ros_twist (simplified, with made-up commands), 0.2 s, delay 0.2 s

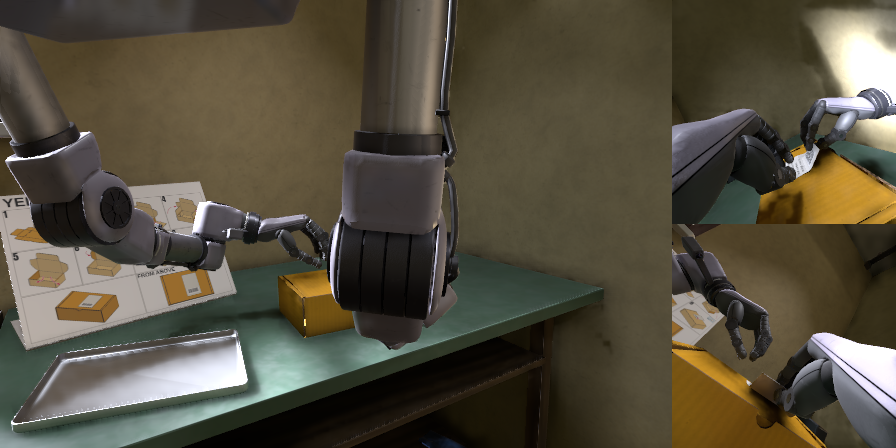R 515 -105 874, 74 41 -53, 44 29 85, 0, tips 15 40 123, 21 51 125, 5 52 125, -11 48 121, -28 48 110. L 524 -19 891, 10 -63 -77, -44 67 -60, 5, tips 15 -37 124, 21 -56 125, 5 -57 125, -12 -57 122, -30 -58 109. Base. Camera -316 -226 1109, 97 20 -17, 20 -98 -3

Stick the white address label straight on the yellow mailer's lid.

right_twist: {linear: {x: -0.002, y: -0.003, z: -0.003}, angular: {x: 0.00, y: -0.01, z: 0.13}}
right_gripper: {position: 0.000}
right_thumb: {thumb_x: 0.000, thumb_y: 0.000, thumb_z: 0.000}
right_index: {index_x: 0.000, index_y: 0.000, index_z: 0.000}
right_middle: {middle_x: 0.000, middle_y: 0.000, middle_z: 0.000}
right_ring: {ring_x: 0.000, ring_y: 0.000, ring_z: 0.000}
right_little: {little_x: 0.000, little_y: 0.000, little_z: 0.000}
left_twist: {linear: {x: 0.067, y: -0.064, z: -0.015}, angular: {x: 0.00, y: 0.00, z: 0.00}}
left_gripper: {position: 0.004}
left_thumb: {thumb_x: 0.000, thumb_y: 0.000, thumb_z: 0.000}
left_index: {index_x: 0.000, index_y: 0.000, index_z: 0.000}
left_middle: {middle_x: 0.000, middle_y: 0.000, middle_z: 0.000}
left_ring: {ring_x: 0.000, ring_y: 0.000, ring_z: 0.000}
left_little: {little_x: 0.000, little_y: 0.000, little_z: 0.000}
cmd_vel: {linear: {x: 0.000, y: 0.000}, angular: {z: 0.00}}
